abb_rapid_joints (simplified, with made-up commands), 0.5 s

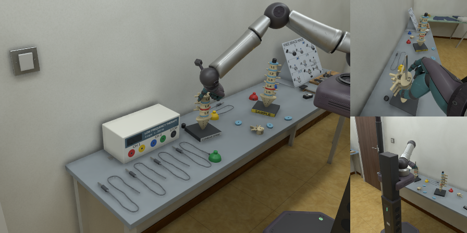R joints -26 71 31 70 103 -85 11, 584 254 193, 56 -9 -82, -15 -99 0, 42, tips 15 7 124, 15 85 125, 6 44 69, -10 40 61, -22 40 56. Torso joints 795. Base. Camera -308 1357 817, 62 -63 -46, -70 -72 4
MoveAbsJ [-25.6,71.3,31.1,69.7,102.6,-85.4,11.3], v10, fine, tool0;
g_MoveTo 42.0;
Set_thumb [15.2,7.5,124.4];
Set_index [15.0,84.8,125.3];
Set_middle [6.3,44.0,69.3];
Set_ring [-10.0,40.3,61.4];
Set_little [-21.8,39.5,55.8];
Set_torso [795.2];
Set_base [0.0,0.0,0.0];

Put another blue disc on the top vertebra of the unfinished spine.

MoveAbsJ [-26.3,67.9,32.5,76.2,104.1,-86.7,15.7], v80, fine, tool0;
g_MoveTo 41.1;
Set_thumb [15.3,8.4,124.4];
Set_index [15.1,84.7,125.3];
Set_middle [6.3,44.0,74.3];
Set_ring [-9.8,39.5,64.6];
Set_little [-21.3,39.4,59.3];
Set_base [0.0,-0.1,0.0];
